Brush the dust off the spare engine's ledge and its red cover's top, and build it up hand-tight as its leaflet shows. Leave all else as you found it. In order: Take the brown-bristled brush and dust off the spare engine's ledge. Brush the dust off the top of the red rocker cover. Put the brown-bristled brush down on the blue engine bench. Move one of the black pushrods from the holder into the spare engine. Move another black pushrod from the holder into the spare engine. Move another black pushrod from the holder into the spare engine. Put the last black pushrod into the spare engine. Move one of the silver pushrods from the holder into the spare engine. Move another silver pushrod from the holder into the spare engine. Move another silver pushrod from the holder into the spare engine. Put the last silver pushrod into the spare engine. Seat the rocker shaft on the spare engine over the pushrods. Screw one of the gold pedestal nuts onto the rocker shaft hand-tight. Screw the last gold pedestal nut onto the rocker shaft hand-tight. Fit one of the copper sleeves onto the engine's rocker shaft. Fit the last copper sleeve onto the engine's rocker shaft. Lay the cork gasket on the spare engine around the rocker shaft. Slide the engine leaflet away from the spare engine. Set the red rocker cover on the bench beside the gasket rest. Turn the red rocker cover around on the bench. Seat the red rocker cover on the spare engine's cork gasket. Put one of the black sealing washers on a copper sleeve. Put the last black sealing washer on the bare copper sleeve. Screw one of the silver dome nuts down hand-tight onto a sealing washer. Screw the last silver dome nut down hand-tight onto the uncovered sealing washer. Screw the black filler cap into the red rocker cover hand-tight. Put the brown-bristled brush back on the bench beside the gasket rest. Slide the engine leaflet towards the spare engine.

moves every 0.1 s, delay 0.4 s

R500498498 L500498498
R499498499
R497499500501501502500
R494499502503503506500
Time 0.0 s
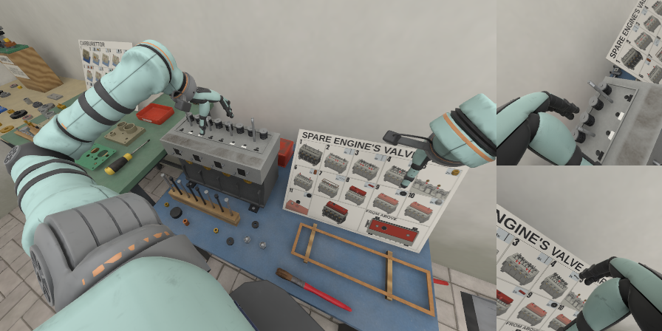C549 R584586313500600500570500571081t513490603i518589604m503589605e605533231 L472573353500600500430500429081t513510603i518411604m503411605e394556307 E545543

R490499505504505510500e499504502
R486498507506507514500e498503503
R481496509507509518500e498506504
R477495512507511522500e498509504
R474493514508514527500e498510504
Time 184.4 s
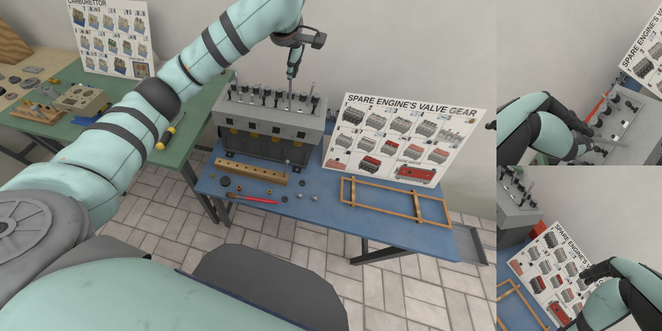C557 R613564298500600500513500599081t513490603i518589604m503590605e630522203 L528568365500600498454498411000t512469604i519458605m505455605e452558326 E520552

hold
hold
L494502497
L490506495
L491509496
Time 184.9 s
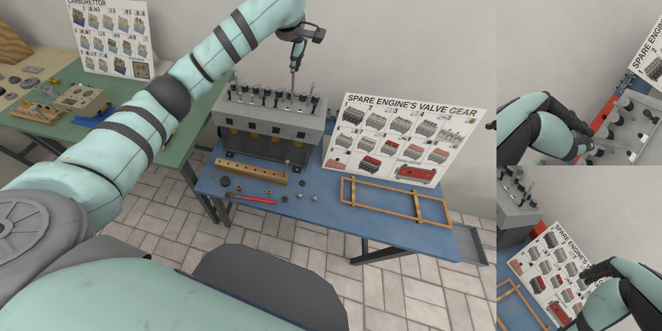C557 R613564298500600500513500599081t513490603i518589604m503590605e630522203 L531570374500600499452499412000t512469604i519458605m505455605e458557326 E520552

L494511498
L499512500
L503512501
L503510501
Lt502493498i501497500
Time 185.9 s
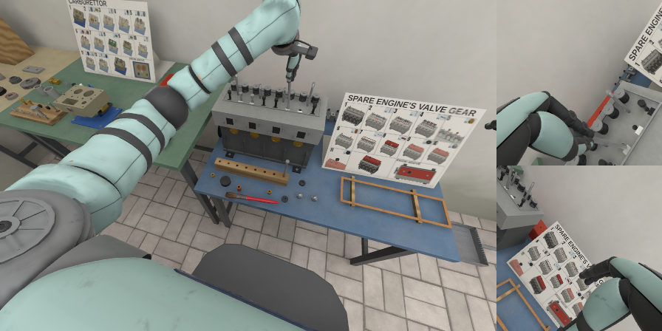C557 R613564298500600500513500599081t513490603i518589604m503590605e630522204 L529577374500600500452500412000t513468604i519460605m505456605e455562326 E520552

L504490501
L502493500
L500496499
hold
hold
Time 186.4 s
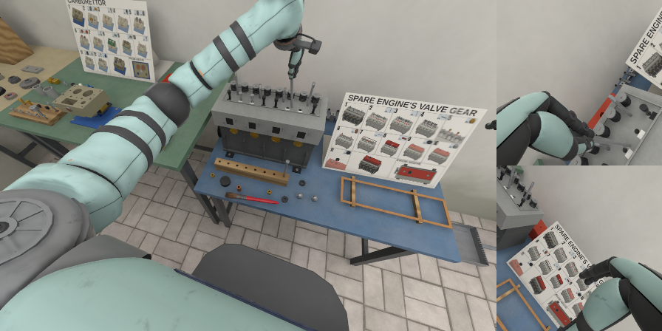C557 R613564298500600500513500599081t513490603i518589604m503590605e630522203 L530575374500600500452500412000t513468604i519461605m505455605e456560325 E520552

L494499499
L490498499
L492498499t502494499i500499500
hold
hold
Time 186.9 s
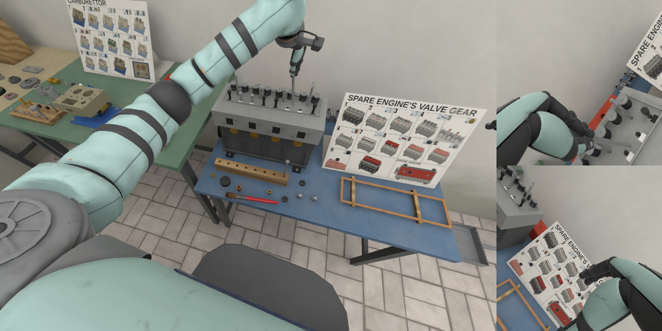C557 R613564298500600500513500599081t513490603i518589604m503590605e630522203 L531574374500600500452500412000t512468604i519460605m505455605e458559325 E520552

hold
L497502502
L495506504
L495509503
L498510500
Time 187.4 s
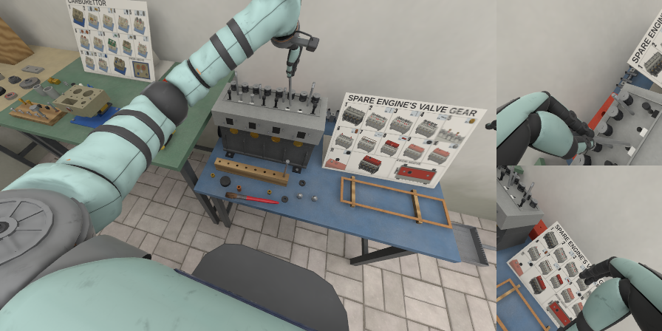C557 R613564298500600500513500599081t513490603i518589604m503590605e630522203 L529574374500600500452500412000t513468604i519460605m505455605e455560326 E520552

L501510498
L503509497
L502505498
hold
hold
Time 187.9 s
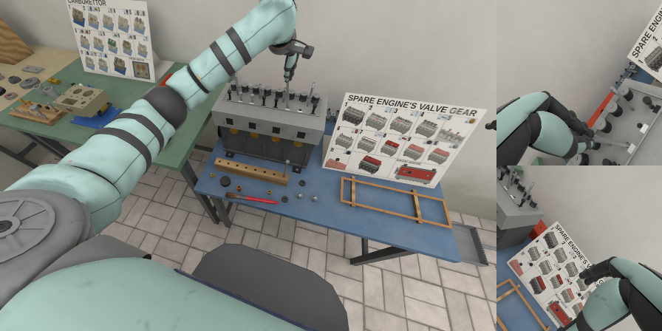C557 R613564298500600500513500599081t513490603i518589604m503590605e630522203 L528579376500600500452500412000t513468604i519460605m505455605e454562325 E520552

hold
L502510498
L506524497
L504534497
L501538498500500499500
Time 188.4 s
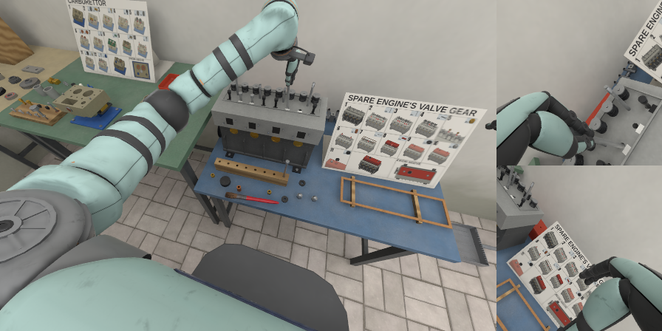C557 R613564298500600500513500599081t513490603i518589604m503590605e630522203 L529581375500600500452500412000t513467604i519460605m505455605e455564325 E520552

L499531498
L499520498t500496499
L499509499t500499499m500501499
L499500499t500501500m500499500
L498486498t500501500i500499500
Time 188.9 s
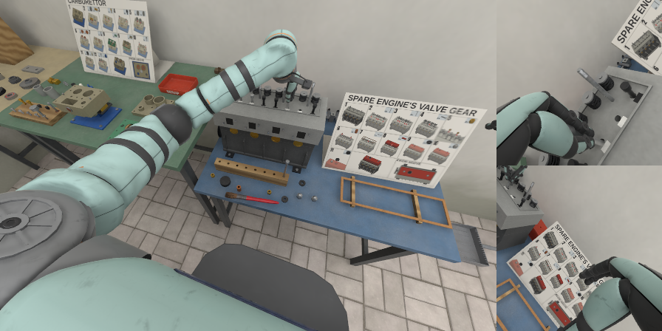C557 R613564298500600500513500599081t513490603i518589604m503590605e630522203 L531598374500600500452500412000t513467605i520460605m505455605e455571322 E520552

L498475494500499500500
L498477480499498500500t500501500i500498501m500499500
L498483464500497499500t500504500i500494501m500498499
L499490451500496499500t500509500i500486500m500502496
L501499443499495500500t500507500i500486501m501517492
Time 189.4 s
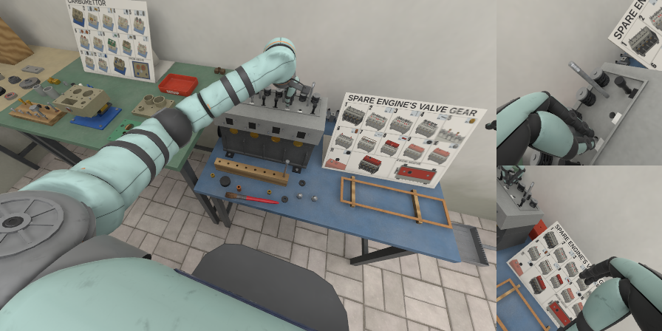C557 R613564298500600500513500599081t513490603i518589604m503590605e630522203 L531598374500600500452500412000t513469605i519460605m505453606e455573321 E520552

L502510440499496500500t500504500i501489500m505535495
L498522443501495500500i501495500m503539494
L497532460500494500500i501499499m501509498
L497543476499494501500i500500499m500500501
L499548486499495501500m500496503
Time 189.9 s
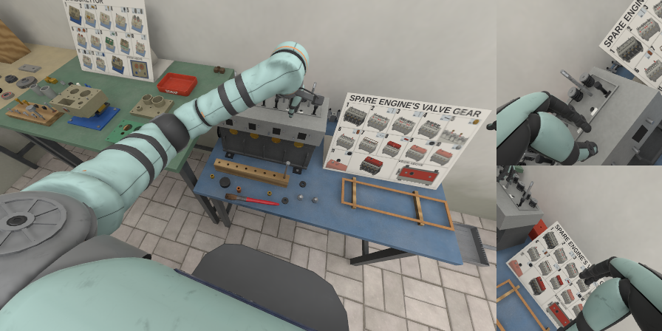C557 R613565296500600499513501599081t513490603i518589604m503590605e629521199 L531595352500600499460499409024t513476605i519448606m504430607e452576317 E520552

L499546489499496500500
L499535490500497500500
L499522491
L499510494
L499502499500499499500
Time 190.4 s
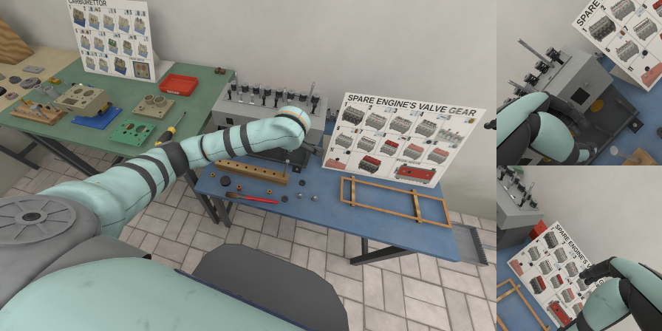C557 R613565298500600500513500599081t513490603i518589604m503590605e630522203 L530617338500600500469500405018t513476605i520445605m505446605e451590312 E520552

hold
L499499501500500500500
hold
hold
L498497498
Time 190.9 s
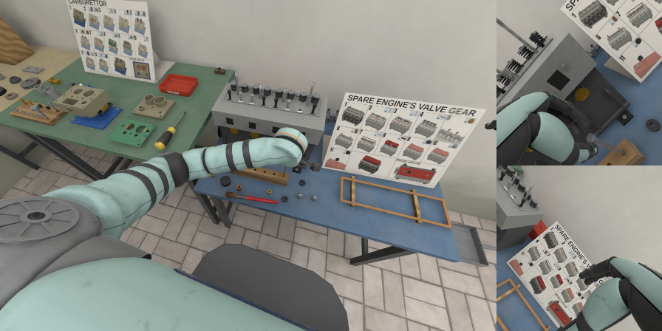C557 R613564298500600500513500599081t513490603i518589604m503590605e630522204 L531626336501600500472500404018t513476605i520445605m505445605e450595309 E520552

hold
hold
hold
L499506500
L498514500
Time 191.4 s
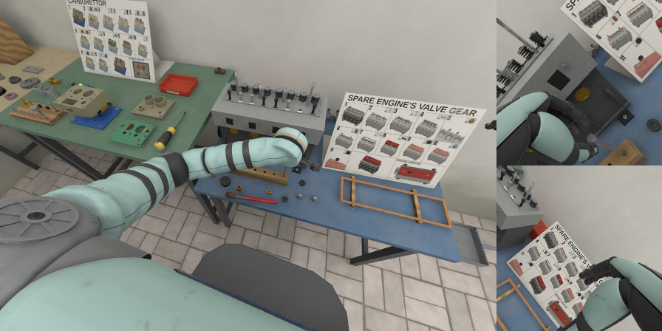C557 R613564298500600500513500599081t513490603i518589604m503590605e630522203 L530626335500600500472500404018t513476605i520445605m505445605e450595308 E520552

L498515500
L498514500500501500500
L498512500
L498508500
L499503499
hold
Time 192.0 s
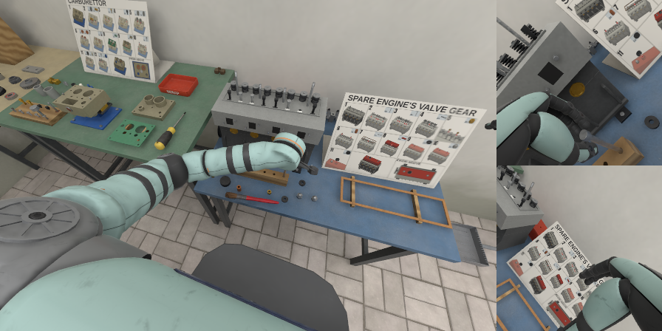C557 R613564298500600500513500599081t513490603i518589604m503590605e630522203 L530631336500600500472500404018t513476605i520445605m505445605e449596307 E520552

hold
Lt500497500i500502500m500503500
Lt500495500i500504500m500505500
Li500504500m500505500
Lt499495500i500505500m500505500
Lt499495500i500505500m500505500
